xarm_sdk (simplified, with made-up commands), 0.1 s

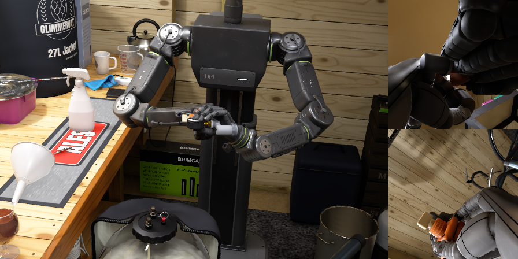R 589 -35 1171, 65 -1 76, 75 20 -63, 18, tips 16 18 104, 13 60 105, 5 38 53, -9 36 47, -18 35 43. L 645 -30 1188, 66 -75 7, 33 21 -92, 14, tips 16 -24 104, 16 -51 106, 3 -51 104, -11 -47 101, -23 -47 92. Camera 1878 141 1762, -89 -13 -43, -16 99 3
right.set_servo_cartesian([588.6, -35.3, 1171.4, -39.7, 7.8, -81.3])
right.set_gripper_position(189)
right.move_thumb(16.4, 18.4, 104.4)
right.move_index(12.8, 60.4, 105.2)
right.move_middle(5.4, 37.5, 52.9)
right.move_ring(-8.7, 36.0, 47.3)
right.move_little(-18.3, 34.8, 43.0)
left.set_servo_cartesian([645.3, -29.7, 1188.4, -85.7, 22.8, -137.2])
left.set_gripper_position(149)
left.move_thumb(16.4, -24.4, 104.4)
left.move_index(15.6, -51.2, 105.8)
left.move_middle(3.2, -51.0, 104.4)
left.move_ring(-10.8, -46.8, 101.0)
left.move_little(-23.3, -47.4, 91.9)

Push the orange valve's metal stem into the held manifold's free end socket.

right.set_servo_cartesian([589.2, -37.7, 1171.7, -39.7, 7.8, -81.3])
right.set_gripper_position(31)
right.move_thumb(17.4, 52.4, 90.4)
right.move_index(18.4, 24.8, 89.1)
right.move_ring(-9.0, 35.5, 46.9)
right.move_little(-18.0, 34.7, 42.9)
left.set_servo_cartesian([645.6, -29.7, 1188.7, -85.8, 22.7, -137.2])
left.set_gripper_position(6)
left.move_thumb(16.4, -59.0, 87.4)
left.move_index(16.7, -29.6, 96.5)
left.move_middle(3.5, -43.3, 101.2)
left.move_ring(-10.5, -45.3, 100.5)
left.move_little(-23.2, -48.1, 91.9)
